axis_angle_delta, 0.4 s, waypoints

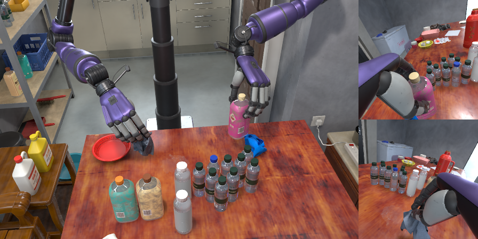R 608 -114 172, 10 44 -90, 94 25 22, 0, tips 28 74 217, 37 97 221, 7 93 218, -21 87 212, -48 91 191. L 574 337 243, 28 -29 -91, -86 -51 -10, 67, tips 26 -36 217, 37 -129 220, 7 -128 219, -21 -122 213, -49 -126 191. Camera 1725 23 1132, -78 2 -63, 6 100 -4

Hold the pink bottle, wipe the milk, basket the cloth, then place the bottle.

right position: -0.8 -2.3 0.1; rotation: -0.01 0.03 -1.00 4.6; thumb: 0.0 1.2 -0.4; index: -0.1 -1.2 -0.4; middle: 0.0 -0.2 -0.1; ring: 0.0 0.0 0.0; little: 0.0 0.1 0.0
left position: 0.0 0.0 0.0; gripper: 5.2; thumb: 0.2 -2.9 -0.6; index: 0.0 1.9 -0.4; middle: 0.0 1.0 -0.3; little: 0.0 0.0 0.0
